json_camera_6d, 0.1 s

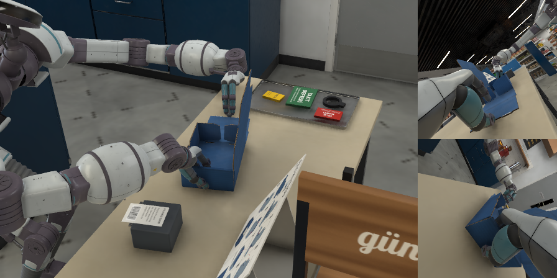R -10 131 1665, 49 71 50, 10 -62 78, 2, tips 24 46 151, 33 69 154, 6 69 153. L 73 -104 1980, -2 99 -16, 8 16 98, 33, tips 21 -30 153, 30 -83 154, 6 -84 155. Base. Camera 1084, -4 -82 -57
{"right": {"position": [-0.010, 0.131, 1.665], "rotation": [-0.866, 0.335, 0.372, 0.096, -0.618, 0.780], "gripper": 0.002, "thumb": [0.024, 0.046, 0.151], "index": [0.033, 0.069, 0.154], "middle": [0.006, 0.069, 0.153]}, "left": {"position": [0.073, -0.104, 1.980], "rotation": [-0.996, -0.004, 0.086, 0.084, 0.160, 0.983], "gripper": 0.033, "thumb": [0.021, -0.030, 0.153], "index": [0.030, -0.083, 0.154], "middle": [0.006, -0.084, 0.155]}, "base": [0.000, 0.000, 0.000]}

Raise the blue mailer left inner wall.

{"right": {"position": [-0.008, 0.146, 1.675], "rotation": [-0.873, 0.336, 0.355, 0.086, -0.609, 0.789], "gripper": 0.000, "thumb": [0.026, 0.078, 0.137], "index": [0.029, 0.046, 0.143], "middle": [0.007, 0.058, 0.148]}, "left": {"position": [0.075, -0.101, 1.975], "rotation": [-0.996, -0.010, 0.085, 0.082, 0.167, 0.983], "gripper": 0.038, "thumb": [0.021, -0.025, 0.154], "index": [0.030, -0.084, 0.155], "middle": [0.006, -0.083, 0.155]}, "base": [0.000, 0.000, 0.000]}
